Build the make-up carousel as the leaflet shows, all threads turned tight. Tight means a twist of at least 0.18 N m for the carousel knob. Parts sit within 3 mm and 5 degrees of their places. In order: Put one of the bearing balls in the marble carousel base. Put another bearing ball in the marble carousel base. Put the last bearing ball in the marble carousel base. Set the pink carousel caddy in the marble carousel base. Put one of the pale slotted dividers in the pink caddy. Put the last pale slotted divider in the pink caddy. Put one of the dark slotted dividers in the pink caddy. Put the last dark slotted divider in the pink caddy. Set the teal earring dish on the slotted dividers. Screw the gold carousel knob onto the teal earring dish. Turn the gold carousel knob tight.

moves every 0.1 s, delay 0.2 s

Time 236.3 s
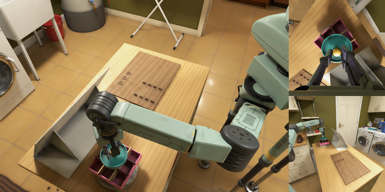C549 R475674338500600500407500462026e562629318

R500500500500502500500
R500500500500511500500
R500500500500522500500
R500500499500536500500
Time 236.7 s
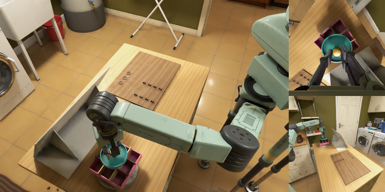C549 R475674338500600500407500464025e562629318

R499500499500547500500
R499500499500552500500
R499500500500553500500e495513497
R499500500500552500500
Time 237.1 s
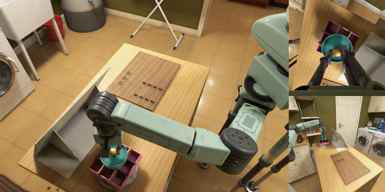C549 R475674338500600500403500523025e561632316

R498500500500552500500
R498500500500552500500
R498500500500553500500
R498500500500553501500
